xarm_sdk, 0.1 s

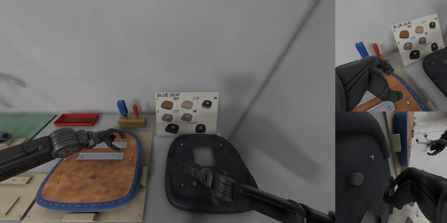R 372 -116 848, 66 -10 -74, 15 99 0, 8, tips 13 26 104, 13 55 105, 6 38 53, -8 36 47, -18 35 42. L 422 217 992, -2 -50 -87, -100 5 0, 50, tips 13 -8 105, 20 -71 106, 5 -70 105, -9 -34 56, -18 -33 50. Base. Head 0 42. Camera 135 1 1443, 74 0 -67, 0 -100 0
right.set_servo_cartesian([371.7, -115.6, 848.2, 179.7, 41.9, 171.1])
right.set_gripper_position(86)
right.move_thumb(13.0, 25.6, 104.2)
right.move_index(12.7, 54.8, 104.9)
right.move_middle(5.5, 37.7, 53.1)
right.move_ring(-8.1, 35.9, 46.9)
right.move_little(-18.4, 35.1, 42.4)
left.set_servo_cartesian([421.8, 217.0, 991.9, -179.8, -30.1, -92.8])
left.set_gripper_position(528)
left.move_thumb(12.6, -7.9, 104.6)
left.move_index(19.5, -70.6, 105.5)
left.move_middle(5.4, -70.5, 105.4)
left.move_ring(-8.7, -34.1, 55.5)
left.move_little(-18.2, -33.0, 50.2)
base.move(0.0, 0.0, 0.0)
head.move(-0.1, 41.9)

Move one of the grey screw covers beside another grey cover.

right.set_servo_cartesian([371.5, -115.6, 847.9, 179.8, 42.0, 171.1])
right.set_gripper_position(0)
right.move_thumb(13.8, 36.9, 101.3)
right.move_index(14.3, 43.7, 101.9)
right.move_ring(-8.3, 35.2, 47.6)
right.move_little(-18.2, 35.1, 42.3)
left.set_servo_cartesian([422.2, 217.0, 991.8, -179.8, -30.1, -92.8])
left.set_gripper_position(529)
left.move_thumb(12.7, -7.5, 104.6)
left.move_index(19.5, -70.4, 105.5)
left.move_middle(5.4, -70.3, 105.3)
left.move_little(-17.9, -33.1, 50.2)
base.move(-0.1, 0.1, 0.0)
